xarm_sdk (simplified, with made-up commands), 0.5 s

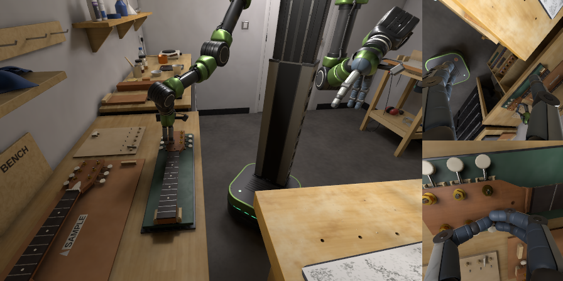R 644 -246 53, 11 8 -99, 77 63 14, 0, tips 0 -9 129, 12 4 128, -12 11 132. L 440 324 299, 27 -9 -96, 91 -31 29, 126, tips 0 75 145, 12 -74 147, -12 -74 147. Base. Camera 1137 335 557, -67 -49 -56, -58 81 -2
right.set_servo_cartesian([644.2, -246.2, 52.8, 171.9, 0.4, 129.1])
right.set_gripper_position(0)
right.move_thumb(0.0, -8.8, 128.8)
right.move_index(11.5, 3.6, 127.9)
right.move_middle(-11.5, 11.0, 131.8)
left.set_servo_cartesian([440.4, 323.7, 298.5, 163.2, 0.1, 71.4])
left.set_gripper_position(850)
left.move_thumb(0.0, 75.2, 145.4)
left.move_index(11.5, -74.1, 146.5)
left.move_middle(-11.5, -74.1, 146.5)
base.move(0.0, 0.0, 0.0)

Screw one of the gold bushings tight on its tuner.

right.set_servo_cartesian([651.5, -247.6, 51.6, 172.1, 0.2, 57.7])
right.move_thumb(0.0, -3.3, 126.0)
right.move_index(11.5, 3.3, 127.8)
right.move_middle(-11.5, 2.8, 127.6)
left.set_servo_cartesian([440.8, 323.7, 298.4, 163.3, 0.1, 71.4])
base.move(0.0, 0.1, 0.0)
